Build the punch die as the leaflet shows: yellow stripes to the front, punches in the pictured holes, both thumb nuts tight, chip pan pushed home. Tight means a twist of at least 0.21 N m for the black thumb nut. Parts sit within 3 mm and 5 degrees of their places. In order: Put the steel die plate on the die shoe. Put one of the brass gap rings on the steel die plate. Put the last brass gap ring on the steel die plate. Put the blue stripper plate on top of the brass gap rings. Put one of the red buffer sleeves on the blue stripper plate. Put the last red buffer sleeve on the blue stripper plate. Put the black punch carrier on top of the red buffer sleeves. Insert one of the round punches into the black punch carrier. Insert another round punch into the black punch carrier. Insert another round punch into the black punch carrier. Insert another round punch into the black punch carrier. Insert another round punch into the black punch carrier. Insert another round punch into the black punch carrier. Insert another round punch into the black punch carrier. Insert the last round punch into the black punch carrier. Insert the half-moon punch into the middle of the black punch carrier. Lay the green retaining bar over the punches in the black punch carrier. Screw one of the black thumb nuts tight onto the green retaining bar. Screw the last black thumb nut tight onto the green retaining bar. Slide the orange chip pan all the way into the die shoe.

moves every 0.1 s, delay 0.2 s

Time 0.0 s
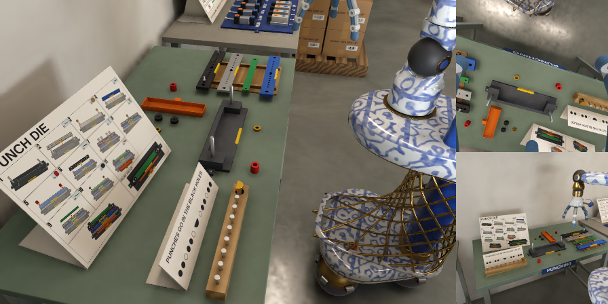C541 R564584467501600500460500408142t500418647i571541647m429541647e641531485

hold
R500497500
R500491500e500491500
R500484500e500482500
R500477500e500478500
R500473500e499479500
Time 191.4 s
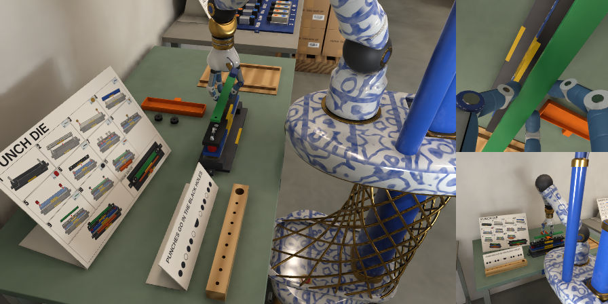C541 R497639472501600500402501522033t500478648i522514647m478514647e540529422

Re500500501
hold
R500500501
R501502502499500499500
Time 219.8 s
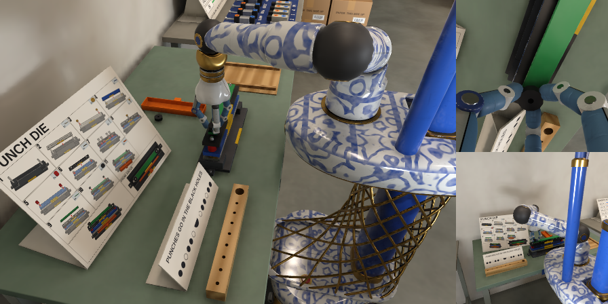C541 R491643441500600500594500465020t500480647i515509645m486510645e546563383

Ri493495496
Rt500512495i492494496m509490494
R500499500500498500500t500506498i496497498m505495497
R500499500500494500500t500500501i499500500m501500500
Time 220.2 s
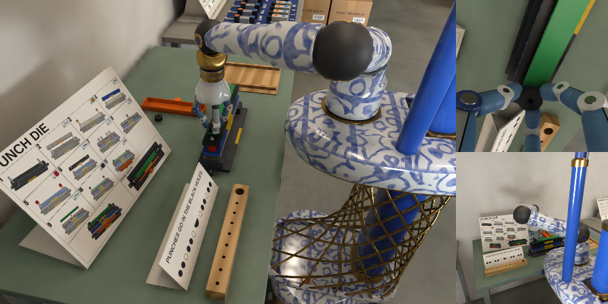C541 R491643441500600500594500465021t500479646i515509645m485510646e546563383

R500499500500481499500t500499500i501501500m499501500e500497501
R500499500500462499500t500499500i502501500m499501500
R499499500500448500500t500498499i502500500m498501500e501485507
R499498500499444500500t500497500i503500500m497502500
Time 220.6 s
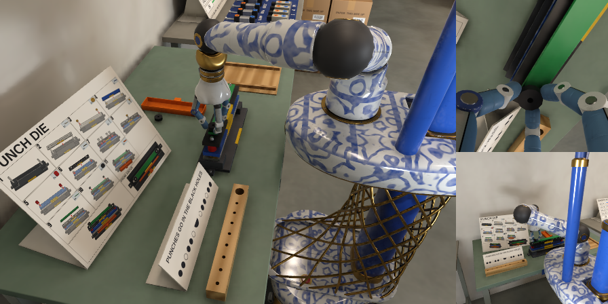C541 R491643441501600500599499486024t500478647i516511646m484510646e546562384

R499499500500444499500t500496499i505501500m495502500e501482510
R500499500500444500500t500497500i506502500m495502500
R500499500500444500500i504502501e502482511
R500498500500444500500
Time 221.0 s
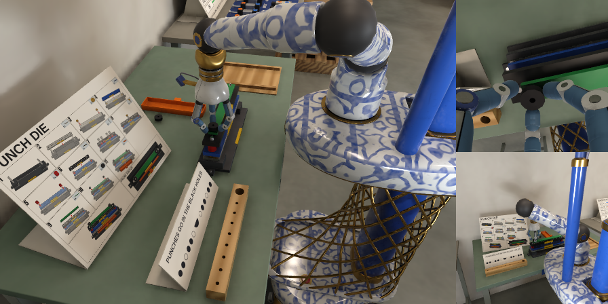C541 R491643441501600500576500565032t500474647i520512646m481512646e546554388

R499499500500443499500m499501501e502482513
R500500500500444499500
R500499500500444500500e501482515
R500499500500444500500
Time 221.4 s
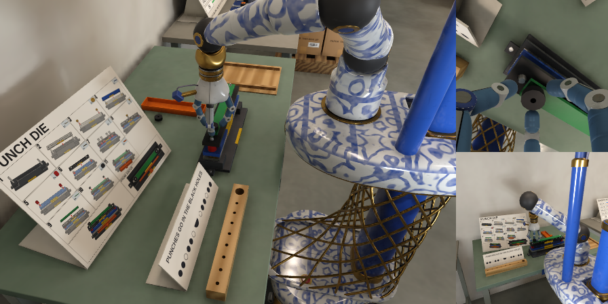C541 R491643441501600499500501600037t500473647i523514647m478513646e547546393

R500500500500443500500
R500500500500444499500e501483519
R501499500500444499500
R500499500500444500500e501484520
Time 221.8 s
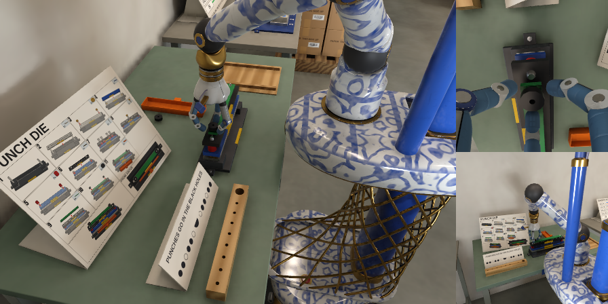C541 R491643441500600499425501566037t500473647i523514647m477514647e547537401

R500499500500444500500
R501500500500444499500
R500500500500445499500e499489520
R500500500500444500500
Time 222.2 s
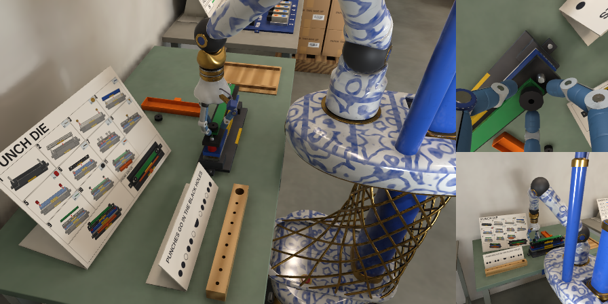C541 R491643440500600500401500486037t500473647i523514647m477514647e548530410

R500500500500443500500e500491519
R500499501500444500500
R500499500500445499500
R501500500500444499500e498494517
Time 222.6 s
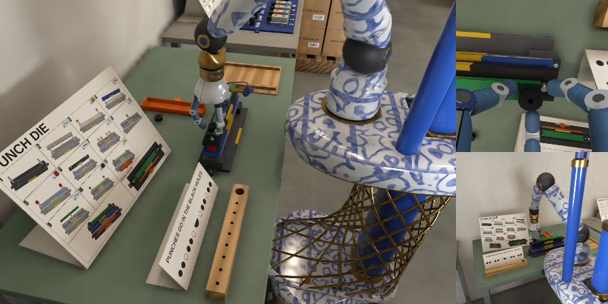C541 R491643441500600499446500416037t500473647i523514647m477514647e547526419

R500500500500444500500
R500500500500445500500
R500500500500451500500e499496513
R500500500500462500500
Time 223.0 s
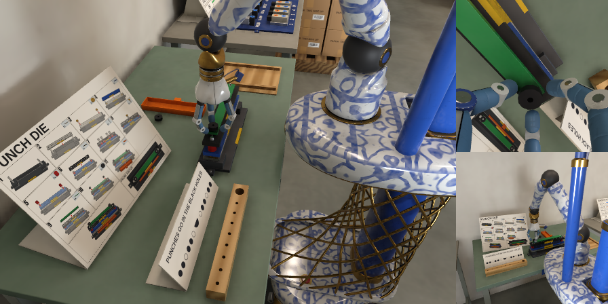C541 R491643441500600500528499404037t500473647i523514647m477514647e547523427

R500500500500477500500
R500499500500490500500
hold
hold
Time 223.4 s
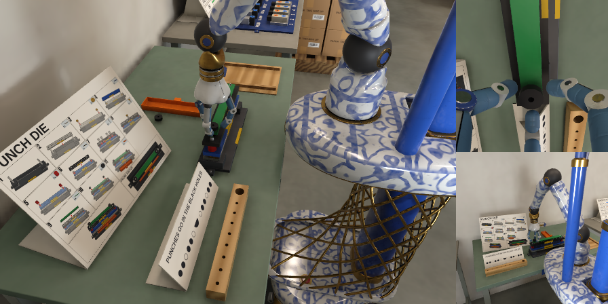C541 R491643441500600500570500429037t500473647i523514647m477514647e546521432

hold
R500501500t500506500i495497500m505497500
R500502500500501500500
Rt500506500i495497500m505497500
R500500500500502500500t500501499i498499499m501499499
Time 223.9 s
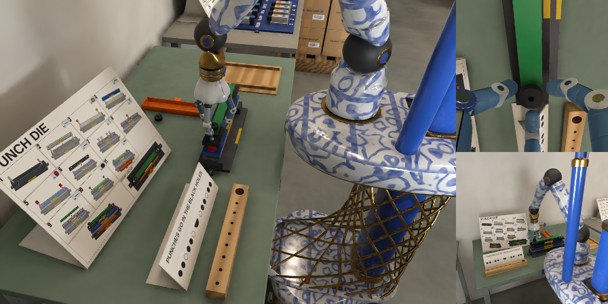C541 R491643441500600500571500429036t500474647i523513647m478513647e546521432

R501500500499509500500t500507497i492495496m508495496
R501500500500518500500t500513494i485491491m515491491
R500500500500534500500t500510496i489494495m510494495e501503488
R500500500500548500500t500511495i487493493m511492494
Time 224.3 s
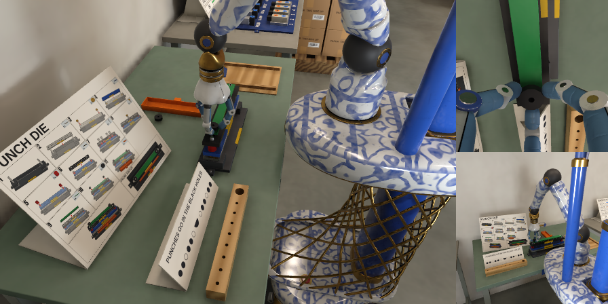C541 R491643441500600499566499425025t500479646i518510646m483510646e546521432

R501499500500553500500t500514494i485491492m513491492
R501499500500555500500t500516492i482490490m516489490e502506482
R501499500500556500500t500518491i480488488m519488488
R501499499500555500500t500519490i479487486m521486486
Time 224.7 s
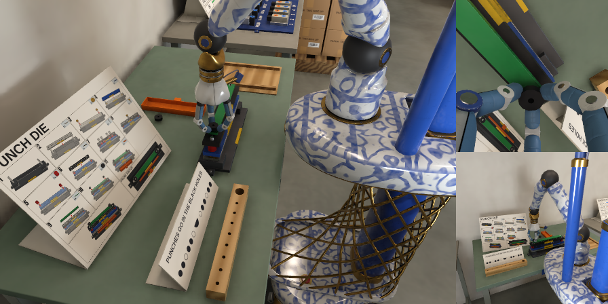C541 R491643441500600499508499400021t500480646i516509645m486509645e546523427

R501499500500555500500t500520489i479486486m522486485e501508479
R501499500500554500500
R501499499500554500500
R501499499500555500500e502512478
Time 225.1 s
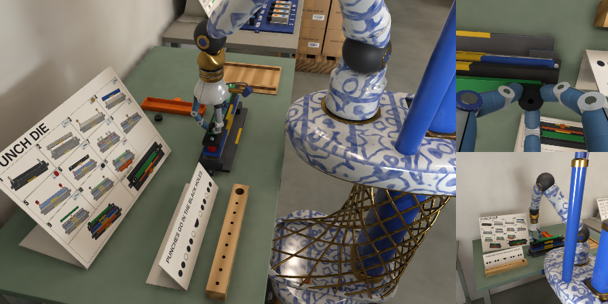C541 R491643441500600499430500428020t500481646i515510645m486509645e547526418

R501499499500556500500
R501499498500556500500e501515477
R501499498500554501500m522484484
R500499498500555501500e501516479
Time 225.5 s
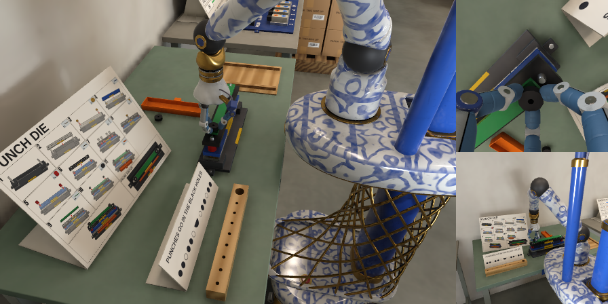C541 R491643441501600500400501504020t500481645i515510645m486509645e547532409

R500499498500555500500
R500499498500554500500e500518481
R500498498500554501500
R500498498500555501500i480484486e500519483
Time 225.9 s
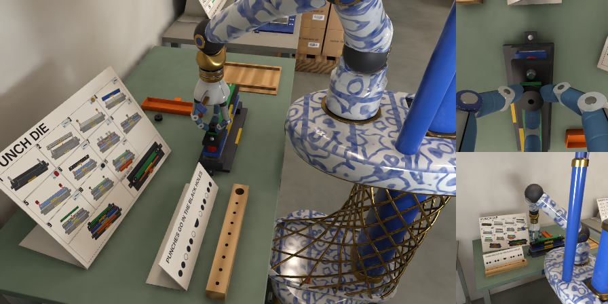C541 R491643441501600500437501577020t500481645i515510645m485509645e547539400

R500499498499556500500
R499499498500555500500e499520485
R499498499500554501500
R500498499500555501500e500519487
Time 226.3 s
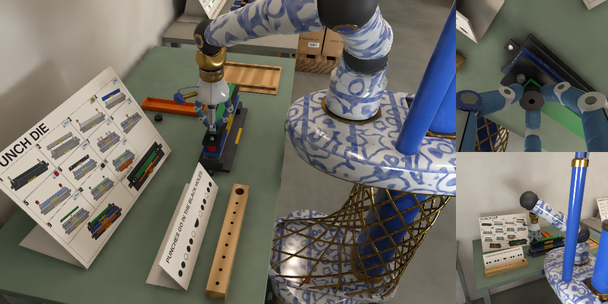C541 R491643441501600499515501599020t500481645i515510645m486510645e546547393

R500499499500555500500
R500499499500555500500t500519490i478485485m520483484
R500499500500555501500e499517491
R500499500500553501500
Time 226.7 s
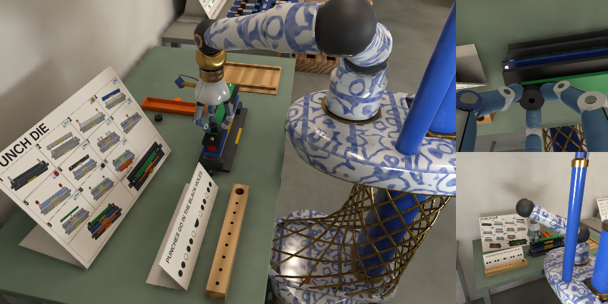C541 R491643441501600499584500555020t500481645i516509646m487510644e546555387

R500499500500544500500t500519490m519483485
R500498501500533500500e498511496
R500498501500519500500
hold
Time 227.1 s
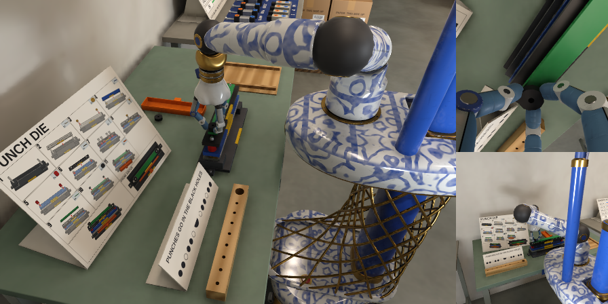C541 R491644441500600499598500482020t500481645i516509646m487509644e546561384

R500499501500501500500t500517492i481488489m516484488
Rt500513494i486490492m512486491
Rt500516493i483489490m514485489
R500498500500499500500t500513494i486491492m513489491
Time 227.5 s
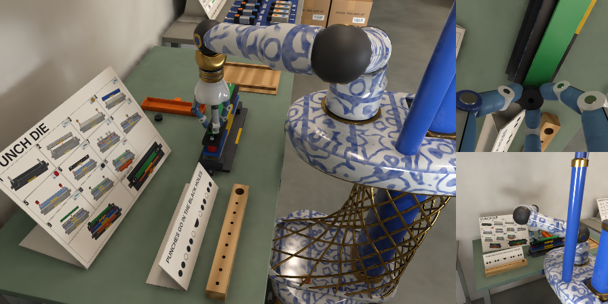C541 R491643441500600500594499465020t500480646i516509645m487509644e545564383

R500499500500496500500t500505498i495497498m505496498
R500499501500490500500t500500499i501500500m500501500
R500498501499472500500t500499500i501500500m499501500
R499498500499453499500t500498500i502500500e500486507
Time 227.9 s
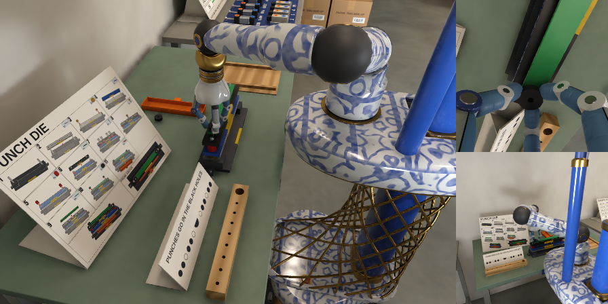C541 R491643441500600500595500468021t500479646i516509646m486508645e545563383

R499498500500445499500i502500499m499501499
R499499500500444500500t500497499i503500499m498502499e502483508
R500499500500443500500t500498499
R500499500500444500500t500499500e502482510
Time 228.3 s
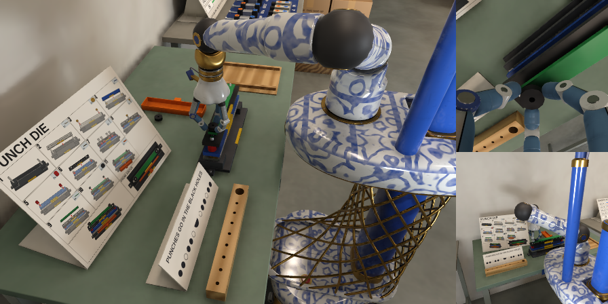C541 R491643441501600499596499527026t500477646i518511646m483510645e546558386

R500499500500444500500
R500499500500443500500t500499501i501501501m497501501e502482513
R500499500500444500500m498501501
R500499500500444499500
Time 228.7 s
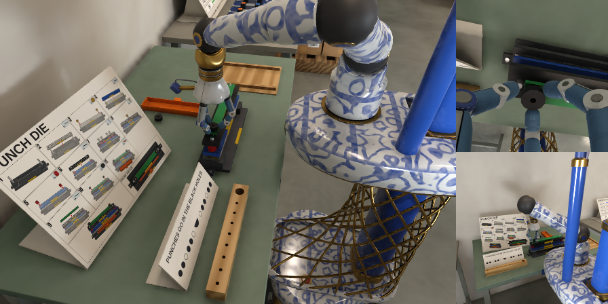C541 R491643441500600499542500591030t500475646i521511645m482511644e546549391

R500500500500443499500i501501500m498501501e501481516
R500500500500444500500t500499500i501501500
R501500500500444500500m498501501e501482517
R501499500500444499500
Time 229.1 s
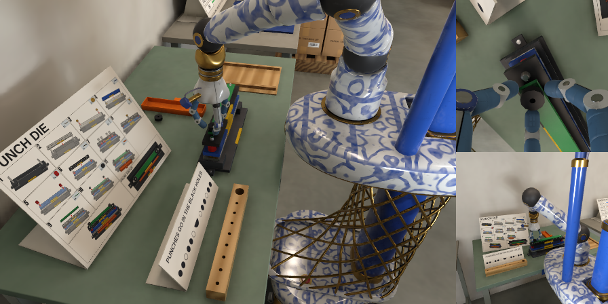C541 R491643441501600499459501591033t500475646i522512646m480512645e547541397

R500500500500444499500
R500500500500444500500e501485520
R500499500500443500500m499500500
R500499499500443500500
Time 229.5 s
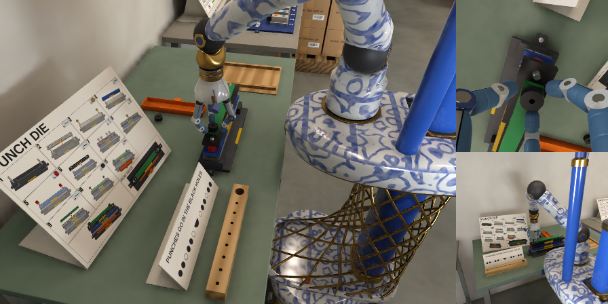C541 R491643441501600499404501529036t500474646i522513646m478513646e547533406

R500500500500444499500e499489520
R501500501500445499500
R500500500500445500500e499491519
R500500500500444500500
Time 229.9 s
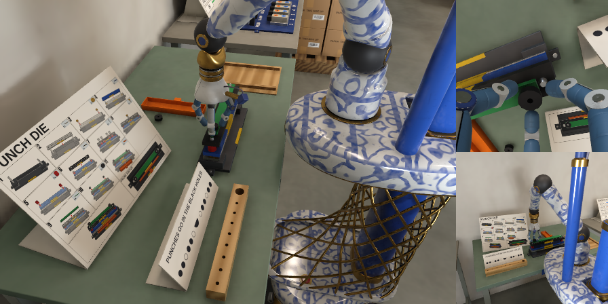C541 R491643441500600499416500446036t500474646i522513646m477513646e547527416

R500500500500444500500e499493518
R500500500500444500500
R501500500500444500500
R501499500500446499500e499496514
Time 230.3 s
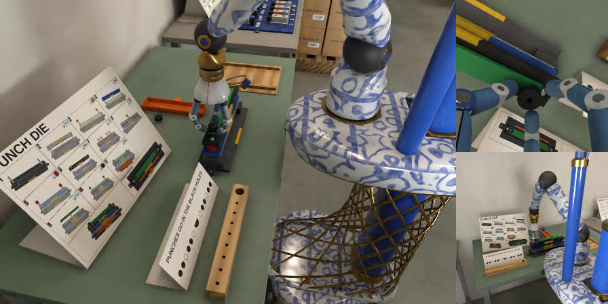C541 R491643441500600499486499401036t500474646i522513646m477513646e547524424

R500499500500456500500
R499500500500469500500
R500500500500483500500
hold
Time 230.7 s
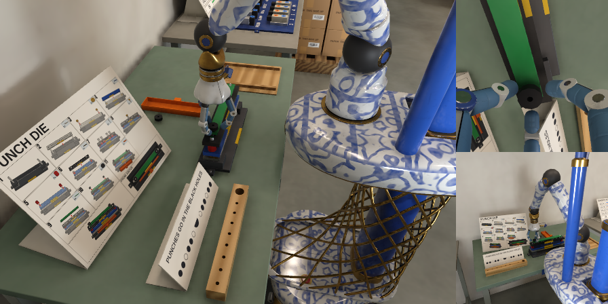C541 R491643441500600499559499419036t500474646i522513646m477513646e546522431

hold
hold
R500501501t500502500i498499500m502499500
R500502500t500508500i493496500m507496500
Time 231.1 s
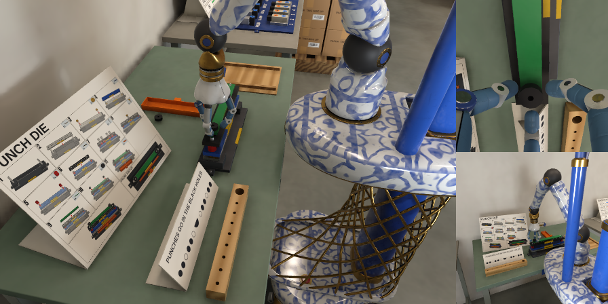C541 R491643441500600499571499429036t500474646i522513646m477513646e546521432

R500501500t500503499i497498499m504498499
R500500500500502500500t500512495i484491492m516491492
R500500500500509500500t500522488i474485482m526485482
R500500500500519500500t500525486i471483479m527484480
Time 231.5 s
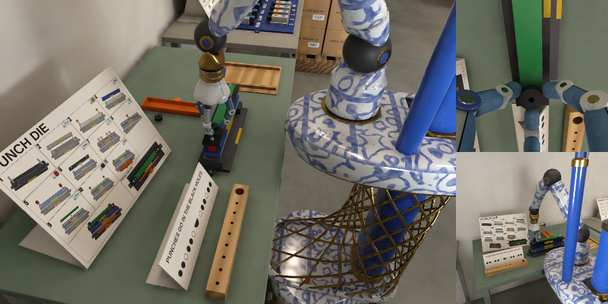C541 R491643441500600499570499429027t500478646i518511646m482510646e546522432

R500499500500534500500t500519491i478487486m519488488e501503488
R501499500500548500500
R500499500500554500500t500521489i475485483m521485485
R500499500500555500500t500524486i472484480m524483481e502506482
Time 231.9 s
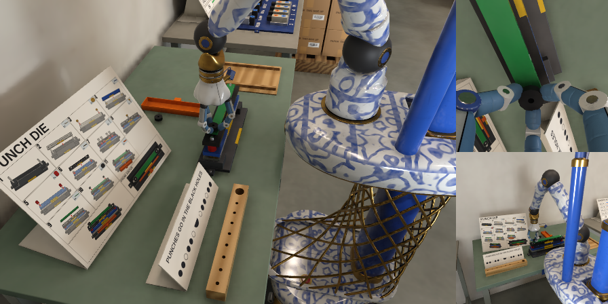C541 R491644441501600499537499407020t500480645i516509644m487509643e546522429

R501499500500555500500t500527484i470482476m527482478
R501499500500555500500
R501499500500555500500i471482477e501508480
R501499499500555500500
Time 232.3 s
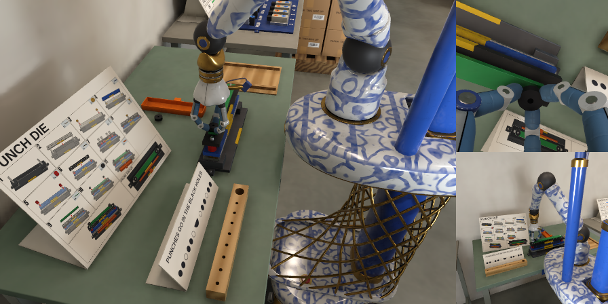C541 R491644441500600499456500410019t500480645i515509644m487509643e546525422

R501499499500555500500e502511478
R501499499500554500500
R501499499500554501500i471481477m527481477e502513479
R501499499500555501500
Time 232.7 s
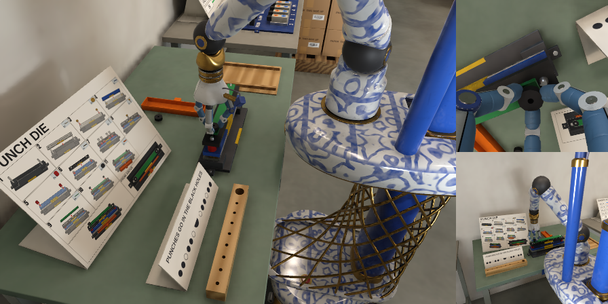C541 R491644441501600500404501473019t500480645i515509644m487509643e546529413

R500498498500555500500
R500499498500556500500e500517479
R500499498500556501500
R500498497500552501500e501517481
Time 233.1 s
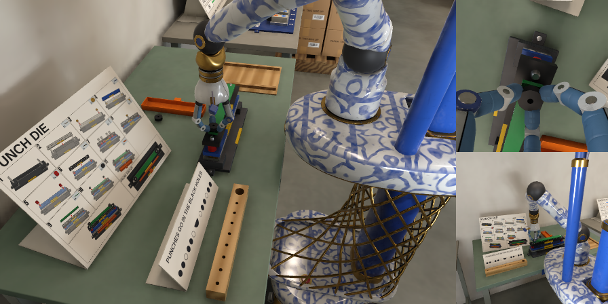C541 R491644441501600500416501554019t500480645i514509644m486508643e547535404

R500498498499538500500i473480477m528480476
R499499497500524500500
R499499497500511500500
R499498497500503500500
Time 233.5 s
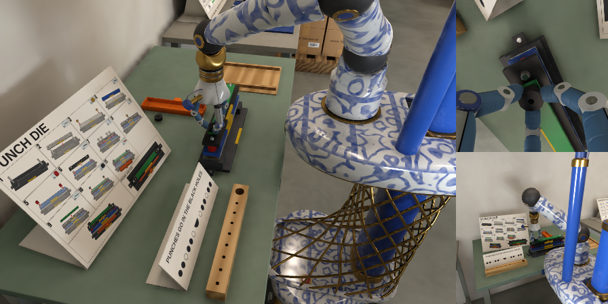C541 R491644441501600499468501595019t500481645i515510644m486509643e546542397

hold
hold
R500498497500508500500
R500498498500518501500e501507493
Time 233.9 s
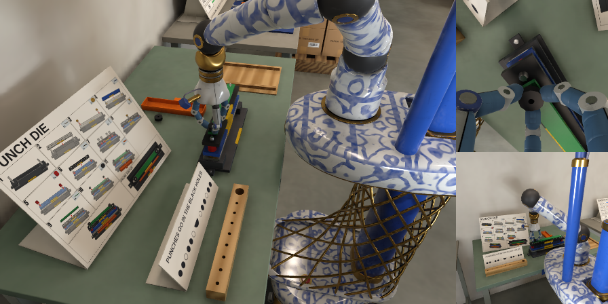C541 R491644441501600500474500597019t500481645i515510644m486509644e546543396

R499498498500526501500
R499499497500532500500
R499499498499534500500
R499498498500534501500i471480477m526477476e500512492
